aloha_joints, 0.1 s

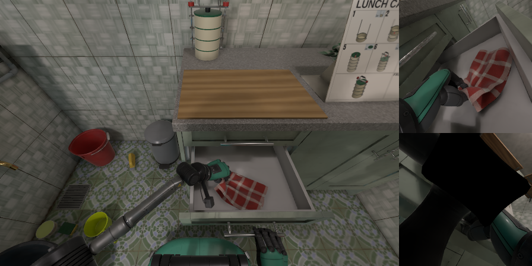R joints 9 49 -99 95 -95 -103 134, 219 -196 643, 85 1 -53, 53 0 85, 0, tips 15 46 122, 19 53 125, 5 45 123, -12 50 121, -27 61 109. L joints 21 15 -49 95 -145 44 157, 404 -98 642, 8 -19 -98, -43 88 -20, 0, tips 15 -42 125, 20 -56 127, 6 -45 63, -10 -43 56, -22 -42 51. Torso joints 203. Base. Head 0 40. Camera 160 -1 1245, 64 0 -77, 0 -100 0
[0.359, 0.268, -0.855, 1.659, -2.525, 0.768, 2.749, 0.00, 0.015, -0.042, 0.125, 0.020, -0.056, 0.127, 0.006, -0.045, 0.063, -0.010, -0.043, 0.056, -0.022, -0.042, 0.051, 0.165, 0.861, -1.729, 1.662, -1.657, -1.793, 2.332, 0.00, 0.015, 0.046, 0.122, 0.019, 0.053, 0.125, 0.005, 0.045, 0.123, -0.012, 0.050, 0.121, -0.027, 0.061, 0.109, 0.203, 0.000, 0.000, 0.000, 0.002, 0.697]

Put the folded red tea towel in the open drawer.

[0.433, 0.306, -0.894, 1.628, -2.341, 0.794, 2.589, 0.00, 0.017, -0.060, 0.118, 0.019, -0.036, 0.118, 0.006, -0.044, 0.063, -0.011, -0.043, 0.056, -0.021, -0.042, 0.051, 0.163, 0.863, -1.730, 1.670, -1.658, -1.796, 2.326, 0.00, 0.019, 0.072, 0.108, 0.020, 0.034, 0.116, 0.005, 0.040, 0.119, -0.012, 0.049, 0.120, -0.027, 0.059, 0.109, 0.203, 0.000, 0.000, 0.000, 0.000, 0.697]
